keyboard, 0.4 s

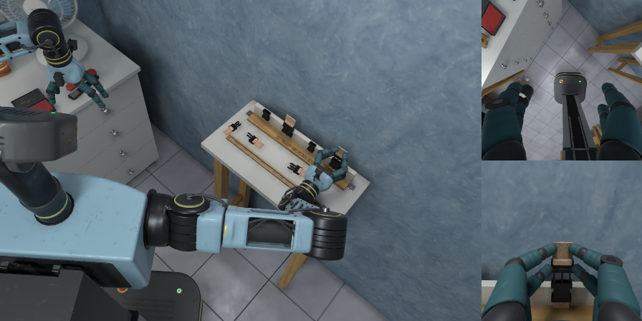R 347 925 603, 66 -14 74, 74 -3 -67, 15, tips 19 -14 128, 19 17 129, -19 23 131, -19 -22 131. L -403 775 673, 0 100 0, 100 0 -5, 112, tips 19 66 131, 19 -66 131, -19 -66 131, -19 66 131. Base. Camera 1043, 4 85 53, 100 -5 0

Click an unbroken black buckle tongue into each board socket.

R> d4 f3 w4 x15
